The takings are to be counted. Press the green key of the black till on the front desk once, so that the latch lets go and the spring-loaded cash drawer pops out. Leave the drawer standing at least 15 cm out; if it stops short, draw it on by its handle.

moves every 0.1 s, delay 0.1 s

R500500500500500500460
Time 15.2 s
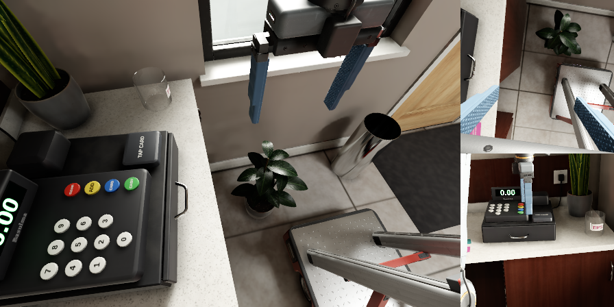C558 R527572317500600500598500520128e626481288

R493501498500500501460
R481504496500501502460
R467507492499502504500
R454510490499502505500
R447510488499501506460
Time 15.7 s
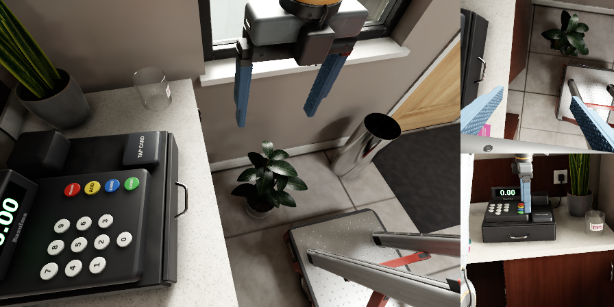C558 R517574315496600500598504518103e621483289

R444512488499502506460
R444511487499502506460
R444511487499502507460
R444511487499502507467
R444511488499502507500
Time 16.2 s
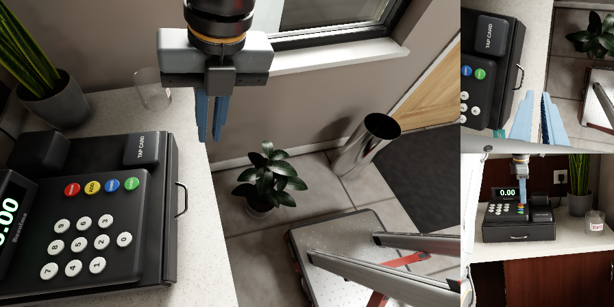C558 R487579309486599499598514515003e601493290

R444514488499502507500
R445514488499502507500
R447518488499502507500
R450522489499502507500
R459526491499502506500
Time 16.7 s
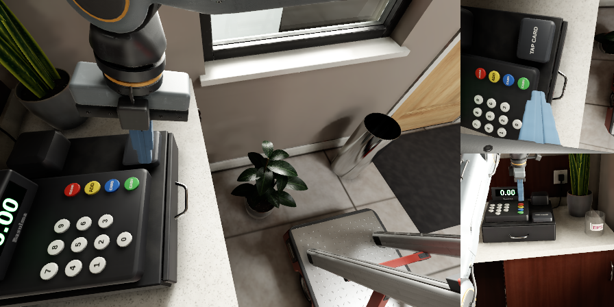C558 R458588303476597498596524511000e581510290

R469528494499502505500
R481525497499501504500
R491520498499500503500
R498513500
hold
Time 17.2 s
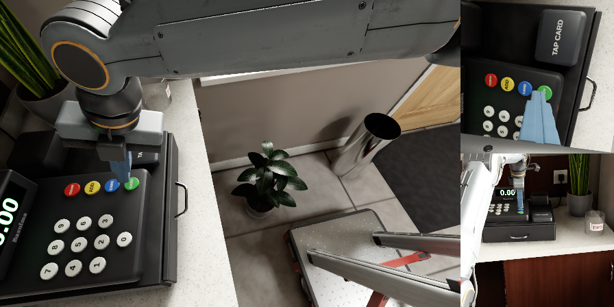C558 R447601301470595497595530509000e572522290

hold
hold
hold
R500504500
R499509501
R499511501
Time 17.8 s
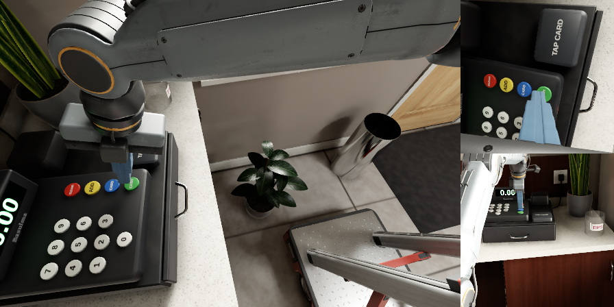C558 R447601301469595497595531509000e572521290

R500509500501501501500
R500507500
R500507500500500500500
R500507501
R500506500
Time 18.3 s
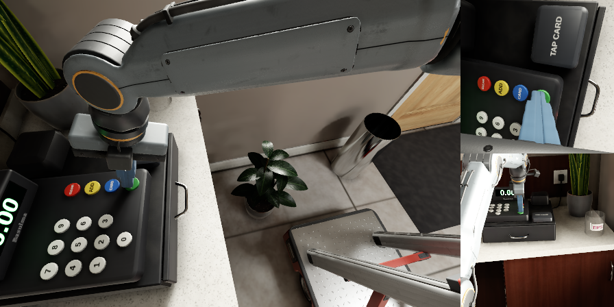C558 R446607301469595498595531508000e572522290

R500506500
R500505500
R500498500
R500490500
R500483500
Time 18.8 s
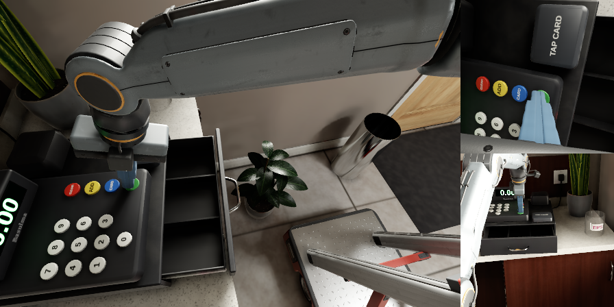C558 R446607301469595497595531508000e571522290

R500481500
R500487500
hold
hold
hold
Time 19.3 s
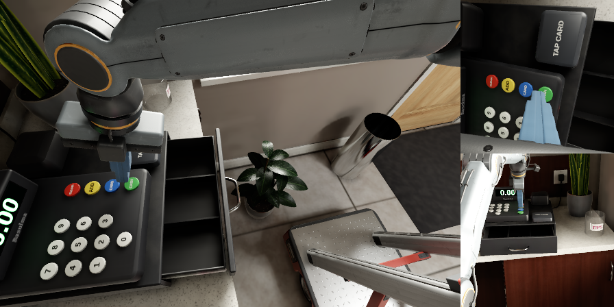C558 R446600301469595497595531508000e572521290

R512501501500500499520
R524502502501500497500
R538501503501500496500
R547504503500500495500
R553503504500500495500
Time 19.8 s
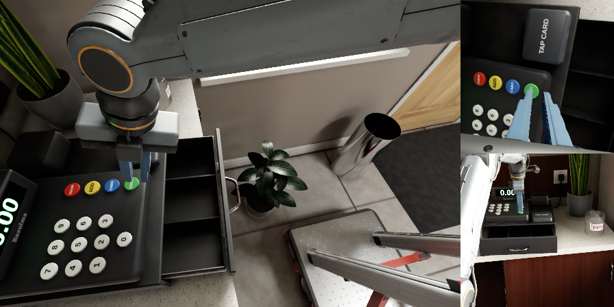C558 R455601302472596498596528509020e578514289

R554504504501500494500
R555504504501500494500
R555505504500500494500
R554508504500500494500
R551512503501500494500
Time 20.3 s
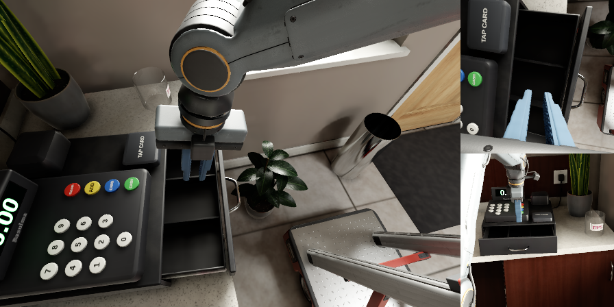C558 R484604303481598499598519509020e595498289

R543520503501500494500
R533528503500500494500
R519534502500500495500
R508535500
R502533500500500498500
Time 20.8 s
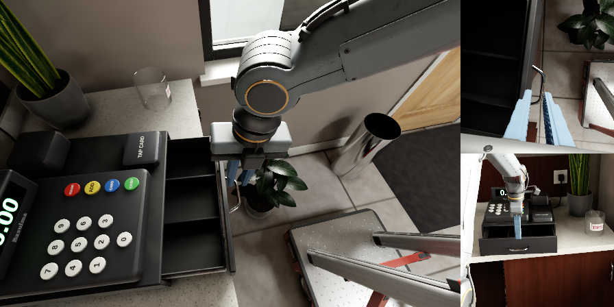C558 R504616304490599499599510509020e601493289

R501529500
R500524500
R500520500
R500516500
R500512500500500500480
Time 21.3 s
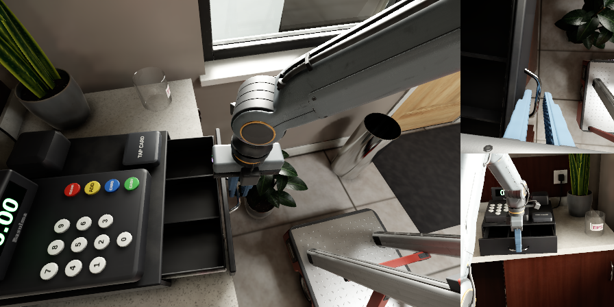C558 R504630304492600499599509509020e594498290

R500506500
R500503500
hold
R501501500
hold
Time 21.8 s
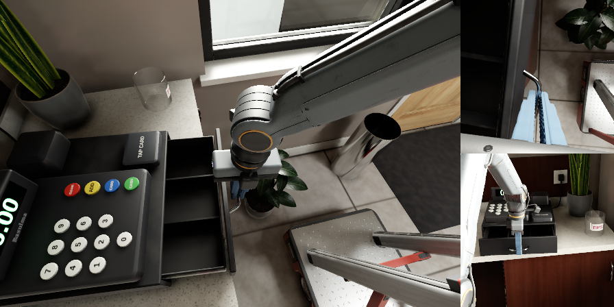C558 R504634304491600499599509510008e593499290

hold
R501501500500502500500
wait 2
R508501500
R515501501
R524501502
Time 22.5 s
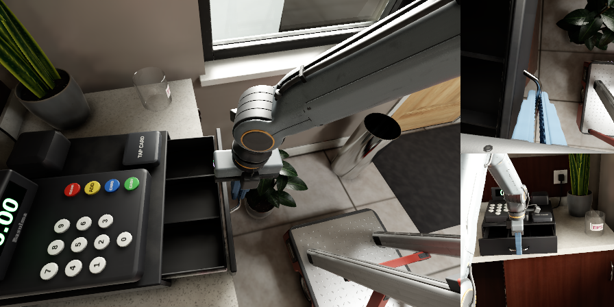C558 R505634304491600499599509511008e593499290

R527501502
R525501502
R519501501
R514501500
R511501500500502499513
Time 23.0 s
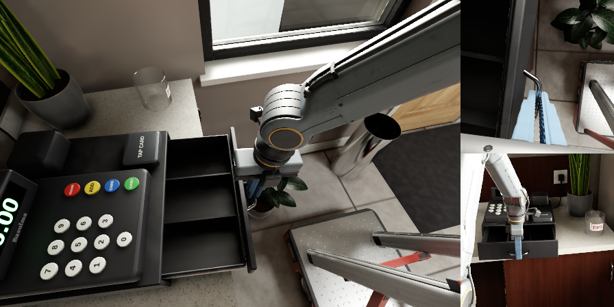C558 R514634305490600499599510511008e600495290

R508501500
hold
R503500500
hold
hold
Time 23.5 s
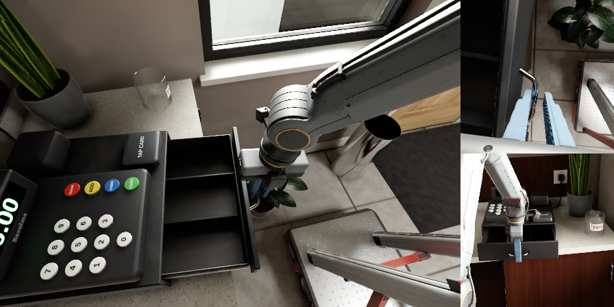C558 R517634305491600499599509510021e601494290

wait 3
R500488500
R500475500
R500460500
R500453500500500500540
R503448500500500500540
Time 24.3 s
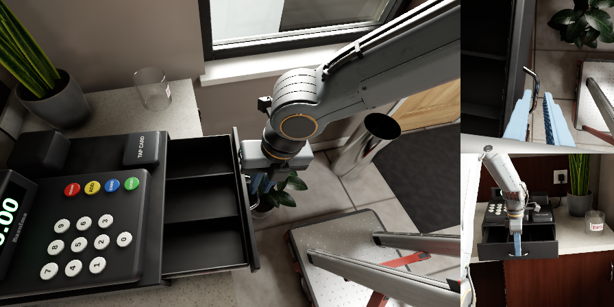C558 R517625305491600499599509509021e606490289

R507449501500500499540
R513453502500500499540
R515460502500500500540
R514470501500500500540
R510481501500500499540
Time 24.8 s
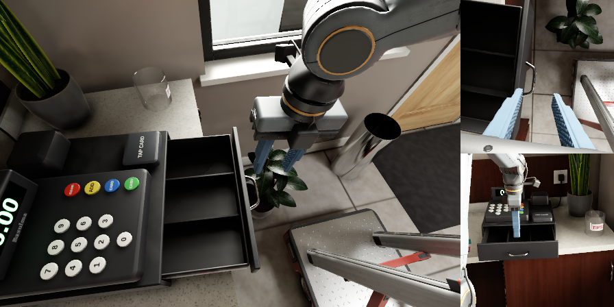C558 R522599306491600500599509509060e621483286

R505491501500500499540
R501497500500500500540
R500500500500500500540
R500500500500500500540
R500500500500500500540
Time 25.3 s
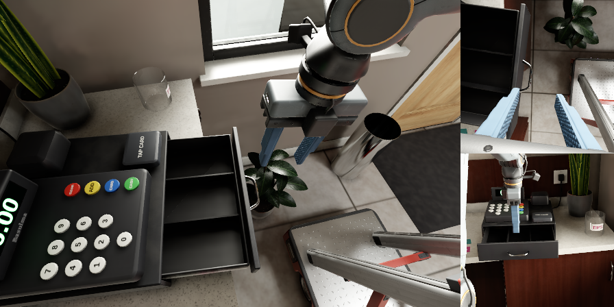C558 R524594306491600500599509509061e625481286

R500500500500500500540
R500500500500500500527
hold
hold
hold
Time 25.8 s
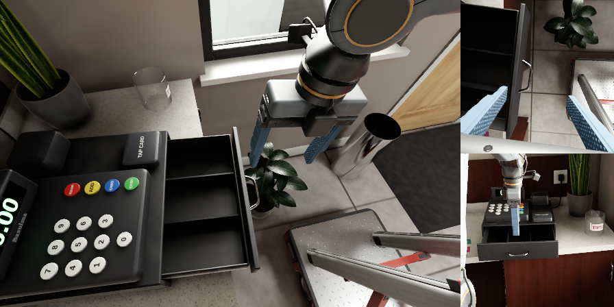C558 R524594306491600500599509509109e625481286

hold
hold
hold
hold
hold
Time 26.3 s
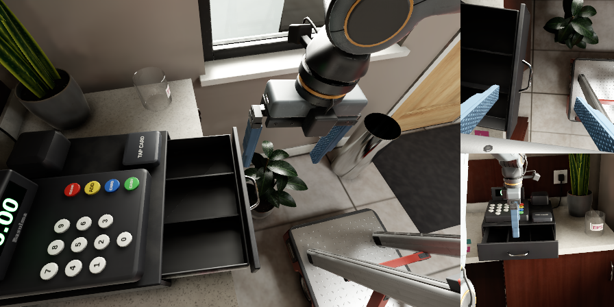C558 R524594306491600500599509509128e625482286

hold
hold
hold
hold
hold
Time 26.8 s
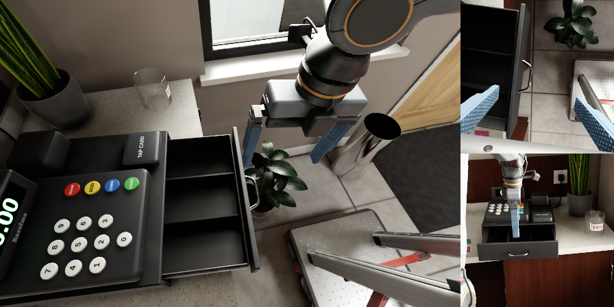C558 R524594306491600500599509509128e625482286

done
